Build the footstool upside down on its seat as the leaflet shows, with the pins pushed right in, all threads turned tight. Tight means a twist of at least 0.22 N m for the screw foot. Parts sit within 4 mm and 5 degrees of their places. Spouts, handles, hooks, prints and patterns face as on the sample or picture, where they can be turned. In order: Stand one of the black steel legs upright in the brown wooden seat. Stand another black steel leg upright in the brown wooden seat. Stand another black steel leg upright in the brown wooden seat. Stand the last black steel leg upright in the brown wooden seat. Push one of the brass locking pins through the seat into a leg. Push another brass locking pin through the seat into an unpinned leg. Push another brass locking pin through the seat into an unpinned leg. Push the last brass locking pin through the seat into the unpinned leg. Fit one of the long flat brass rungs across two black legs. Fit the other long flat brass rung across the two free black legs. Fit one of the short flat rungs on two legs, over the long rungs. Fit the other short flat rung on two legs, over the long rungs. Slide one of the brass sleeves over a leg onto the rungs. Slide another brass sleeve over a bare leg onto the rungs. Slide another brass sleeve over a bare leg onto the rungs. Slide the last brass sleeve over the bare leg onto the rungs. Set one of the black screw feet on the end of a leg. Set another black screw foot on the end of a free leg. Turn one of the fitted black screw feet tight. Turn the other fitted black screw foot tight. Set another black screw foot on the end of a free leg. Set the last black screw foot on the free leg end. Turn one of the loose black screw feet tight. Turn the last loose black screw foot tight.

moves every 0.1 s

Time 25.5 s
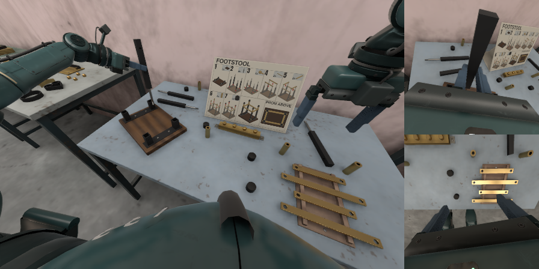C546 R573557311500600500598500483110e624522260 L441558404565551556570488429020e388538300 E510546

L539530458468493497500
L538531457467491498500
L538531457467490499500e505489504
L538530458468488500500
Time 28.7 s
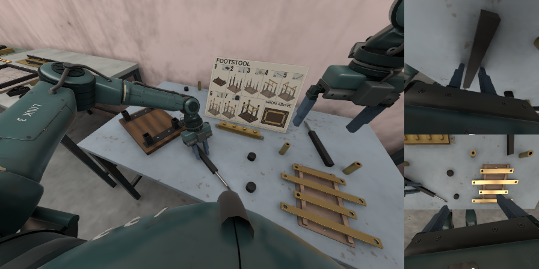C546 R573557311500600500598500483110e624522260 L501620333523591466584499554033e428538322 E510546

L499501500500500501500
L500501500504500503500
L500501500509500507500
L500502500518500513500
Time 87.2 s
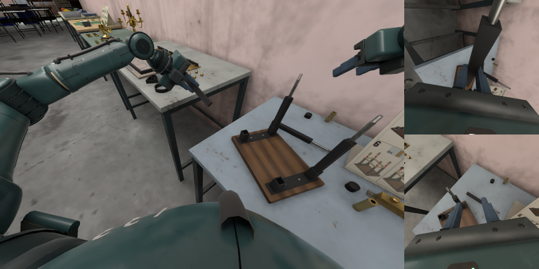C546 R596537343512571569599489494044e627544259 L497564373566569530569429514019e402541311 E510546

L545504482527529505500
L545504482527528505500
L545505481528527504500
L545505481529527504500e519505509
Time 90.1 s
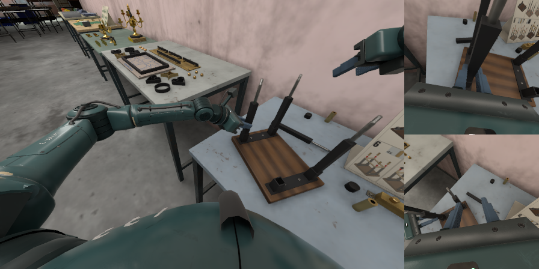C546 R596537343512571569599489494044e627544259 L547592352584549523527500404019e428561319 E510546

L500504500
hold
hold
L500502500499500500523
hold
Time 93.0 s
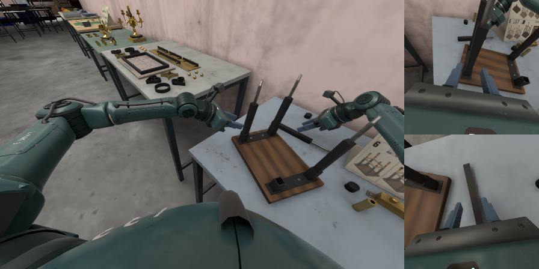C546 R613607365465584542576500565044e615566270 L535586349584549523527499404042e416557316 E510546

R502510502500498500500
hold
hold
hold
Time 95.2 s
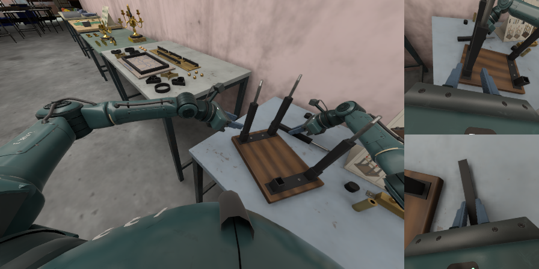C546 R610619370464584541575499566019e608569276 L535586349584549523527499404042e416557316 E510546

R501482500e507492497
R500467500501500498500e512487495
R499456499501499497500e513484493
R500446498502498493500
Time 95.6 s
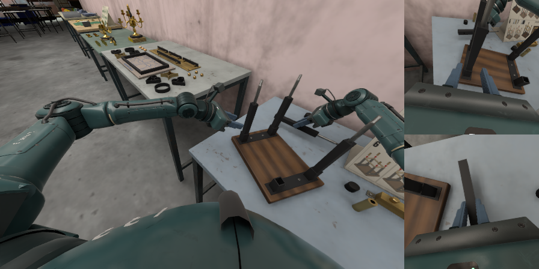C546 R610605370467585542574496567019e612564274 L535586349584549523526499404042e416557316 E510546

R500440497503498490500
R499436496504498488500
R499435496504497486500
R499435496504497485500
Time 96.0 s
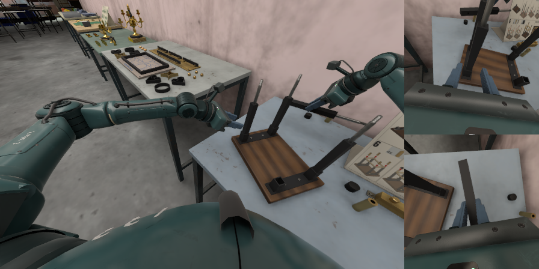C546 R610579368481587545569479569019e617555272 L535586349584549523526499404042e416557316 E510546

R499434496503497485500
R498434495502497486500e499468506
R497434495502497486500e497465507
R496435492502496485500
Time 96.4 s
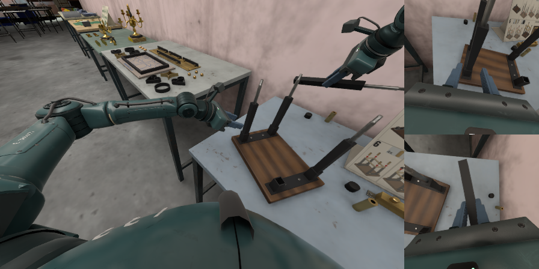C546 R609552366498588548560463571019e617542274 L535586349584549523527499404042e416557316 E510546

R492437487501495485500
R485442480501493485500
R479447472500490486500
R472457464500488488500e503478492
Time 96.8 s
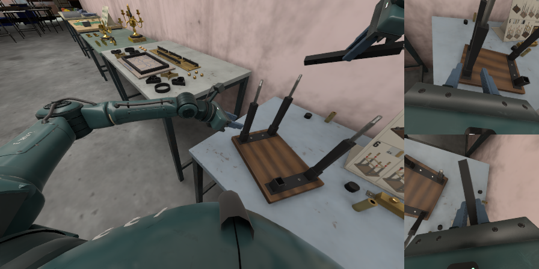C546 R602529356511587549543452576019e615530276 L535586349584549523526499404042e416557316 E510546

R466468458500487490500e509475482
R462481453499485492500e514474473
R459490450499484495500e515475468
R458497450498484496500e512481472
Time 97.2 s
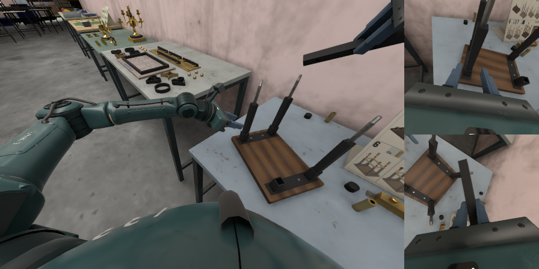C546 R588522340511585551523448582019e620520266 L535586349584549523526499404042e416557316 E510546

R458501450498485497500e508485477
R457504450498485496500e505489484
R458507449498485493500e502487487
R461516451497487487500e496481492
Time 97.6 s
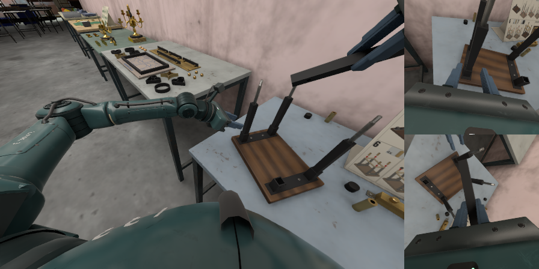C546 R571523319507586551500449586019e622514258 L535586349584549523526499404042e416557316 E510546

R466526455496489482500e490471493
R473540463493492475500e480461499
R482550470491496469500e466452508
R492557479490501465500e448448520
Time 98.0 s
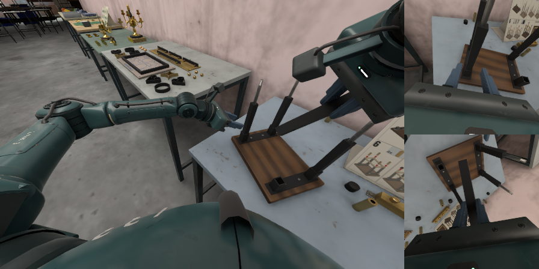C546 R560539303531583546475461589019e614499258 L535586349584549523527499404042e416557316 E510546

R500558486489504464500e431453533
R504556492488506467500e422468541
R505551495489507471500e425491547
R504543497492506478500e441510544
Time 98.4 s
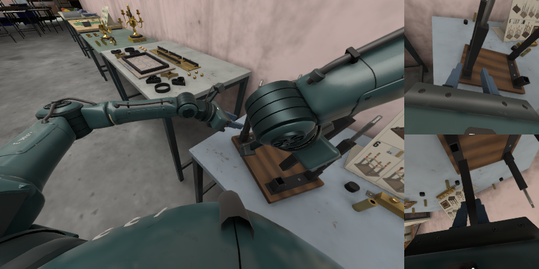C546 R561564299574562527471493595019e584486274 L535586349584549523527499404042e416557316 E510546

R502536498494504485500e458520536
R501528499496502492500e475518524
R500521499
R500511499500500499500
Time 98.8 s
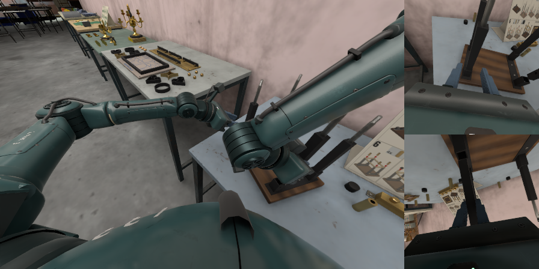C546 R562575299580555522473500596019e572493286 L535586349584549523527499404042e416557316 E510546

hold
R499499500500500500500
hold
R499500501
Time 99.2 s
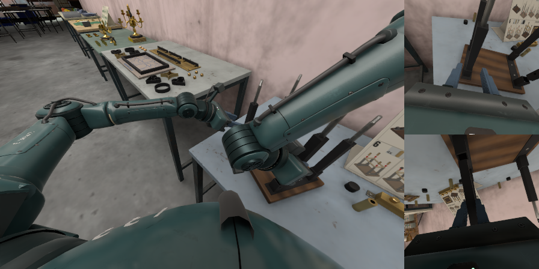C546 R561576299580555522473500596019e571494286 L535586349584549523527499404042e416557316 E510546

R499503501
R498507500
R498508500
R499508500
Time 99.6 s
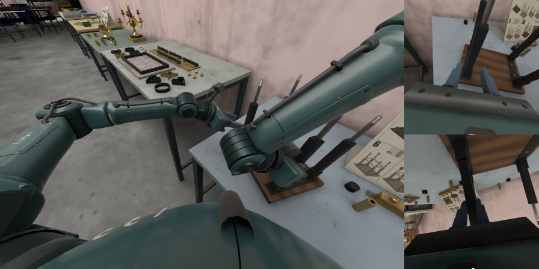C546 R561578299581555522473500596019e570496288 L535586349584549523527499404042e416557316 E510546

R500508500
R500510499
R499515500
R499518500
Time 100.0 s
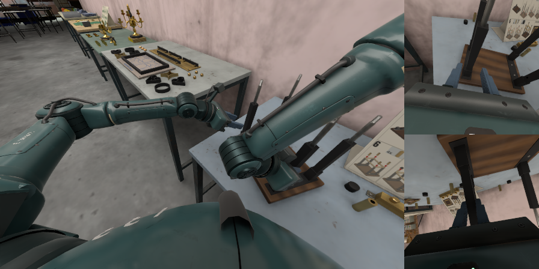C546 R561584299581555522473500596019e568499290 L535586349584549523527499404042e416557316 E510546

R500519500
R500518500
R499514500
R499510500
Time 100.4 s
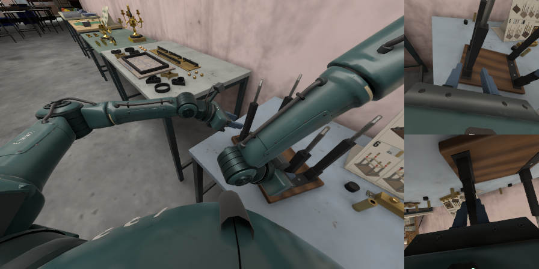C546 R561590299581555522474500596019e566504294 L535586349584549523527499404042e416557316 E510546

hold
hold
hold
R500502500500499500523
hold
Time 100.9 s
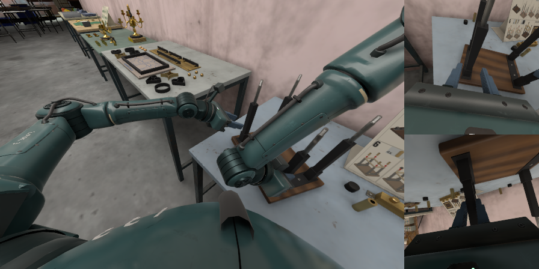C546 R561591299581554523473500596025e565505295 L535586349584549523527499404042e416557316 E510546

hold
hold
hold
hold
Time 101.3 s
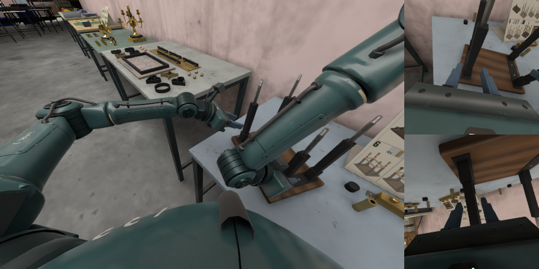C546 R561591299581554523473500596042e565505295 L535586349584549523527499404042e416557316 E510546

hold
hold
hold
hold
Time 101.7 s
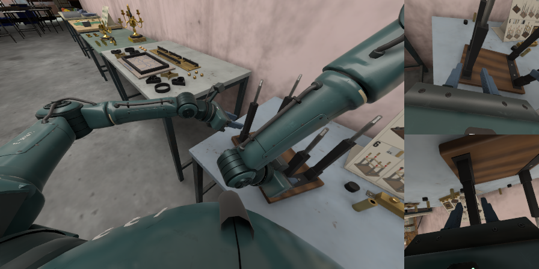C546 R561591299581554523473500596042e565505295 L535586349584549523527499404042e416557316 E510546

hold
hold
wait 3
R494496499
R486491497
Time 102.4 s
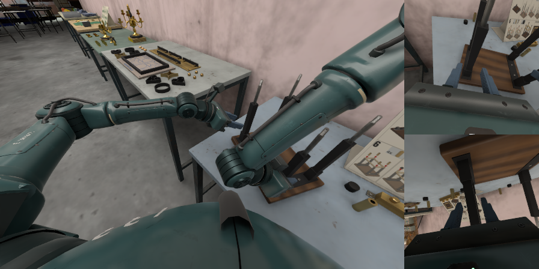C546 R559590298581554523473500596042e565505295 L535586349584549523527499404042e416557316 E510546

R476481496503501502500
R470471499507503504500e486478489
R475459511516507510500e493459475
R484452524525511516500e510454466 L499499501
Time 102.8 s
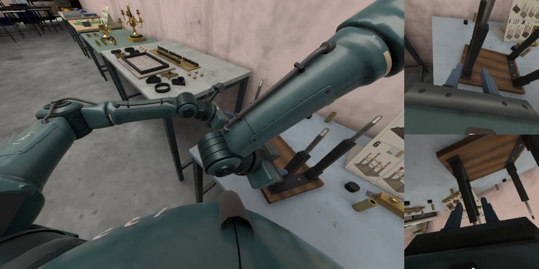C546 R549577301577558527480482596042e560496290 L535586349584549523526499404042e416557316 E510546

R492449533529513520500e526461465 L497497502499497501500
R495450536530514522500 L493494505498494503500
R498452536529516523500 L486487510496488505500
R503455535527517524500 L479481515494482506500
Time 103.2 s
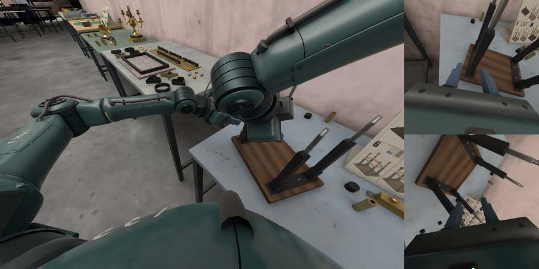C546 R547556315564567537513443581042e572483276 L531582352578554530538497408042e415555316 E510546

R509459536526517525500 L474473520493474507500
R515464537525517526500 L472467524493468508500
R521470537524518527500 L474463526494465508500
R528476536522519527500 L477462527495464507500e524469511
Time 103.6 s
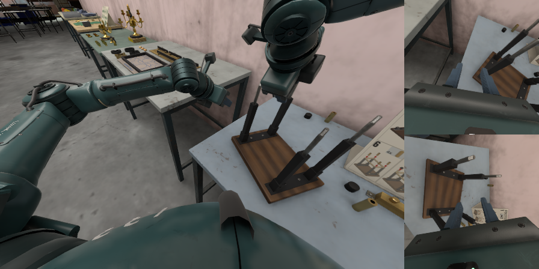C546 R554542330547574548555433550042e588483268 L520569362552565555575495434042e417547318 E510546

R536483536520519528500 L483461529497463505500e533467512
R543488536519519528500 L488460529499462504500e542466511
R548494536517519528500 L495461529500462504500e552468509
R550498534515518528500 L500461528502462503500e560468505
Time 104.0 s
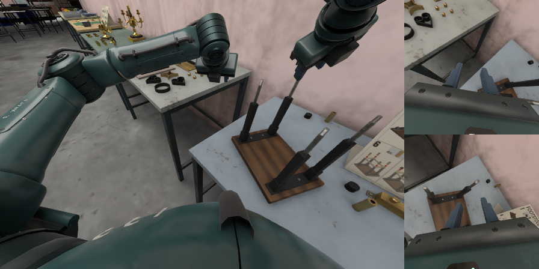C546 R569537343533576555585450518042e605491262 L516555372519568570597499475042e433534322 E510546

R551500532513517528500 L507460528505463502500e566469499
R551501531511517527500 L511461527507465502500e571470492
R545501528509515524500 L513466523508470502500
R537500523507512520500 L513472519508477501500
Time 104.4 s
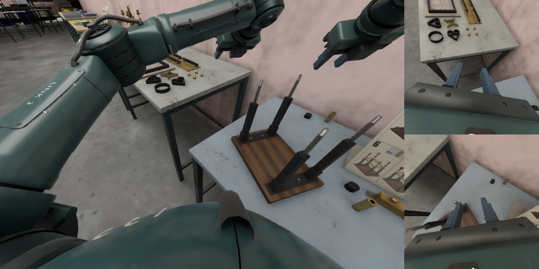C546 R590538356518577561598485490042e616502258 L519539383481562576597501524042e460522320 E510546

R525500516504509514500 L510481513506484501500
R515500510502506509500 L506489508504491501500
R506500504 L503496504502496501500
R502499501501500501500 L501499502501499500500
